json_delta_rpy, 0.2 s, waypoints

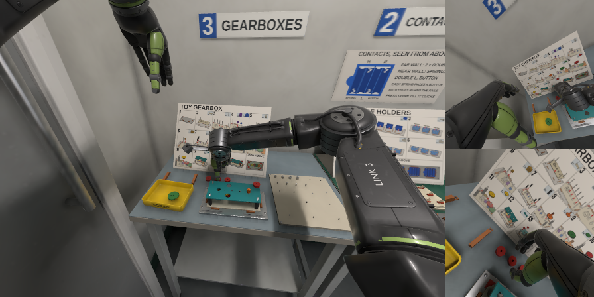R 582 -241 32, -2 -2 -100, 92 -39 -1, 39, tips 15 20 124, 24 74 125, 6 74 125, -10 40 66, -21 40 59. L 523 -83 390, -1 0 -100, -94 34 1, 96, tips 15 12 123, 21 -106 124, 4 -106 125, -13 -107 121, -28 -104 102. Base. Camera 105 -41 444, 79 -37 -50, -42 -91 0

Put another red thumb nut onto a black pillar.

{"right": {"position": {"x": -0.8, "y": 0.0, "z": -9.7}, "rotation": {"roll": 0.3, "pitch": -0.1, "yaw": -0.2}, "thumb": {"thumb_x": 0.2, "thumb_y": 0.1, "thumb_z": 0.0}, "index": {"index_x": 0.0, "index_y": 0.5, "index_z": 0.0}, "middle": {"middle_x": 0.8, "middle_y": -0.2, "middle_z": 0.2}, "ring": {"ring_x": -0.1, "ring_y": -0.1, "ring_z": -0.1}, "little": {"little_x": 0.3, "little_y": 0.0, "little_z": 0.1}}, "left": {"position": {"x": 0.0, "y": 0.4, "z": 0.0}, "thumb": {"thumb_x": 0.1, "thumb_y": -0.6, "thumb_z": 0.4}, "index": {"index_x": -0.1, "index_y": 0.3, "index_z": 0.2}, "middle": {"middle_x": 0.1, "middle_y": -0.2, "middle_z": 0.0}, "ring": {"ring_x": 0.1, "ring_y": 0.8, "ring_z": 0.0}, "little": {"little_x": 0.4, "little_y": 0.8, "little_z": 0.3}}, "base": {"forward": -0.1, "left": 0.0, "turn_left": 0.0}}
